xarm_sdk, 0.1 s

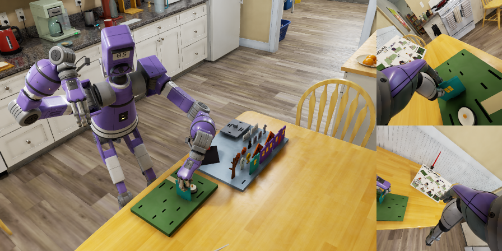R 418 -275 497, 0 0 -100, 99 -15 0, 96, tips 15 -12 123, 21 106 124, 4 106 125, -13 107 122. L 607 21 105, 0 -4 -100, -29 96 -3, 1, tips 15 -37 124, 24 -53 125, 6 -53 125, -10 -42 56. Base. Camera 1500 -505 1111, -71 44 -55, 56 83 -5
right.set_servo_cartesian([418.5, -275.2, 496.9, -179.9, 0.0, 81.3])
right.set_gripper_position(850)
right.move_thumb(15.0, -12.0, 123.1)
right.move_index(21.1, 105.6, 124.2)
right.move_middle(4.0, 106.2, 125.3)
right.move_ring(-12.5, 106.7, 121.6)
left.set_servo_cartesian([606.6, 21.1, 105.2, -178.0, -0.4, -163.0])
left.set_gripper_position(11)
left.move_thumb(15.1, -37.1, 123.8)
left.move_index(23.5, -53.3, 125.3)
left.move_middle(6.4, -53.5, 124.7)
left.move_ring(-10.1, -42.0, 56.0)
base.move(0.0, 0.0, 0.0)

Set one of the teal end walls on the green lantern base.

left.set_servo_cartesian([606.6, 21.1, 99.2, -178.0, -0.4, -163.0])
left.set_gripper_position(0)
left.move_thumb(17.0, -50.2, 119.0)
left.move_index(22.2, -47.3, 123.1)
left.move_middle(5.8, -48.4, 122.7)
left.move_ring(-10.1, -42.1, 55.9)
base.move(0.0, 0.1, 0.0)
